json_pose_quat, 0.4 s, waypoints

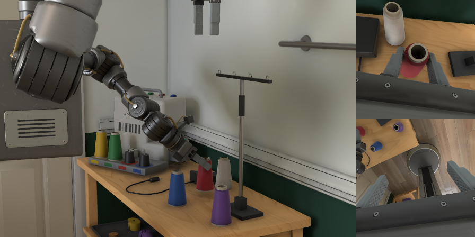R 457 27 539, 0 0 -100, 0 -100 0, 110. L 572 371 106, 76 0 -64, 0 -100 0, 42. Base. Camera 40 -1218 544, 26 95 -17, 96 -27 0
{"right": {"position": [0.457, 0.027, 0.539], "rotation": [0.000, 1.000, 0.000, 0.000], "gripper": 0.110}, "left": {"position": [0.572, 0.371, 0.106], "rotation": [0.001, -0.907, 0.001, -0.422], "gripper": 0.042}, "base": [0.000, 0.000, 0.000]}

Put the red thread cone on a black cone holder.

{"right": {"position": [0.456, 0.026, 0.539]}, "left": {"position": [0.509, 0.505, 0.172], "rotation": [0.077, -0.891, -0.167, -0.415], "gripper": 0.039}}
